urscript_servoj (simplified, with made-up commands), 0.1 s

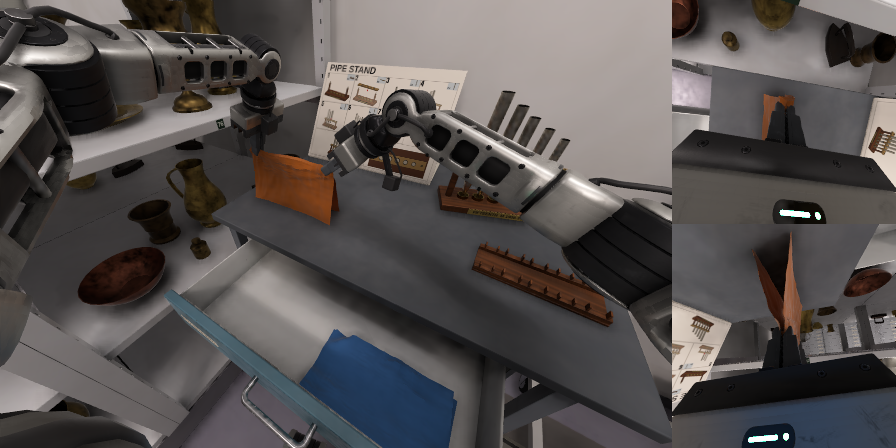R joints 83 -1 -70 61 -97 56 -17, 562 182 957, 27 70 -66, -95 29 -8, 2. L joints 113 33 -122 55 93 -82 91, 612 389 956, 18 36 -92, 95 -29 8, 2. Torso joints 309. Base. Camera 121 26 1192, 73 23 -64, 30 -95 0
right: servoj([1.4461, -0.0228, -1.2275, 1.0684, -1.6986, 0.9688, -0.3035])
right: rq_move(251)
left: servoj([1.9747, 0.5834, -2.1285, 0.9521, 1.6242, -1.4333, 1.5905])
left: rq_move(251)
set_torso([0.309])
set_base([0.000, 0.000, 0.0000])

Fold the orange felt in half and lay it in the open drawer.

right: servoj([1.4930, -0.0131, -1.2003, 1.0955, -1.6632, 1.0185, -0.3249])
right: rq_move(255)
left: servoj([2.0345, 0.5939, -2.1167, 0.9748, 1.6292, -1.4985, 1.6261])
left: rq_move(252)
set_base([0.000, 0.000, -0.0001])
